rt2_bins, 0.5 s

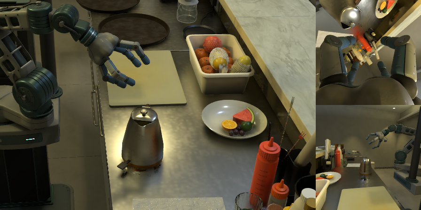R 268 436 338, 22 77 -60, 16 58 80, 95, tips 0 -58 158, 57 0 157, 0 56 157, -56 0 157. Camera 1668 256 1169, -82 15 -56, 15 99 5

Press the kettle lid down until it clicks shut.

0 127 124 131 128 128 128 106 128 128 128 128 128 128 128 128 128 128 128 128
